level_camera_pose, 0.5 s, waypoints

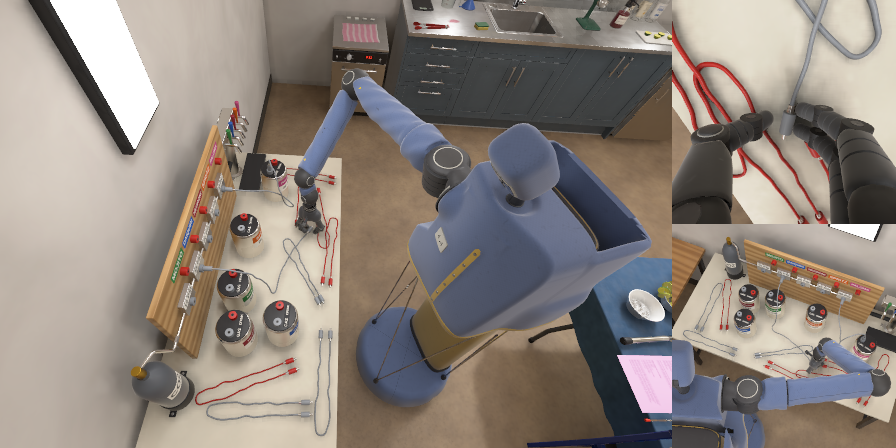R -43 1436 957, 1 100 0, -93 1 36, 27, tips 0 -26 176, 15 24 178, -15 24 178. Base. Camera 1460, 5 82 57, 100 -6 0
R489859489501600500407501536027t500500500i500500500m500500500 B500500500

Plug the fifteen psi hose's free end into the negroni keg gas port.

R488859489501600499411501546028t500499501m500501501
